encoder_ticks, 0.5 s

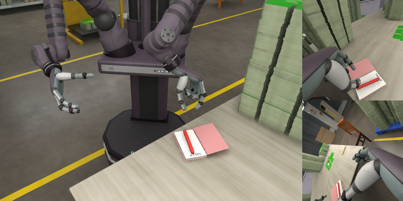R joints 2 26 -15 130 -73 -50 121, 596 -126 192, 13 98 -14, 89 -17 -43, 114, tips 15 -24 137, 21 109 141, 4 109 141, -13 110 136, -28 111 118. L joints -1 30 11 104 106 -75 -17, 572 244 141, 40 11 -91, 26 -97 0, 14, tips 15 -20 140, 15 -64 141, 6 -35 80, -9 -32 70, -22 -32 62. Torso joints 466. Camera 1272 195 640, -82 -11 -57, -13 99 0
2072,2347,1876,3527,1221,1481,3423,114,15,-24,137,21,109,141,4,109,141,-13,110,136,-28,111,118,2032,2390,2168,3231,3254,1195,1860,14,15,-20,140,15,-64,141,6,-35,80,-9,-32,70,-22,-32,62,466

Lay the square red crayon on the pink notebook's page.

done
